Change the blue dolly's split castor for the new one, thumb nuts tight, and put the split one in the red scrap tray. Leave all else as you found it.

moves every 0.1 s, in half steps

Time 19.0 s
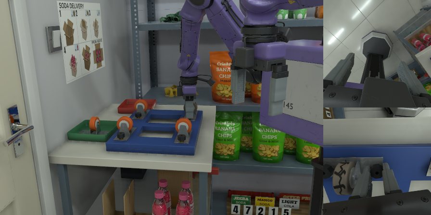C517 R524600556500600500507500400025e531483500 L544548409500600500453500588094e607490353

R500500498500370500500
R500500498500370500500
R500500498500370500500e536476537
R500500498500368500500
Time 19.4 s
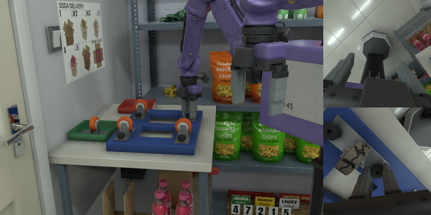C517 R524600556500600500577500436025e537479506 L545548409500600500453500588094e607490353

R500500500500368500500e538480539
R500500500500370500500
R500500500500370500500
R500500500500394500500e535488534
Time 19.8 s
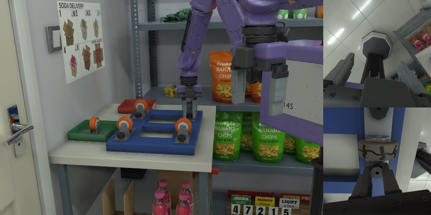C517 R524600556500600500599500511025e544475513 L545548409500600500453500588094e607490353

R500500500500436502500
hold
hold
hold
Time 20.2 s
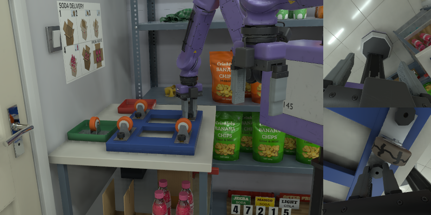C517 R524600556500600500593500538025e547475516 L544548409500600500453500588094e607490353

R500500500500500500510
R500500500500500500509
hold
hold
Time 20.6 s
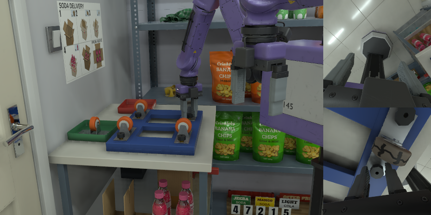C517 R524600556500600500593500538034e547475516 L544548409500600500453500588094e607490353

R500500500500508502500
R500500500500546500500
R500500500500592500500e467510468
R500500500500622500500
